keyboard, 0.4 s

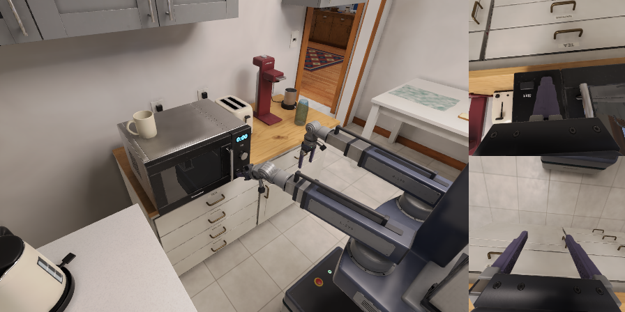R 408 892 1097, 0 100 0, -81 0 -59, 80. L 25 807 901, -45 64 62, -81 0 -59, 0. Camera 1636, 0 61 79, 100 0 0

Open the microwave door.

L> d8 f22 s42 k6 q1 l4 z22
